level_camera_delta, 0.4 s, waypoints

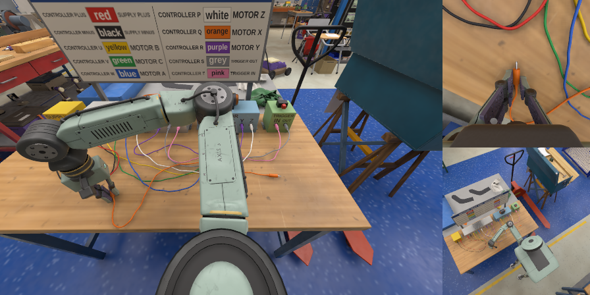R -368 460 230, -1 100 2, 82 0 57, 12. Base. Head 0 46. Camera 478, 0 72 69, 100 0 0

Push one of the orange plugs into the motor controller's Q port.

R507461503501506500489 B500500500 E501500
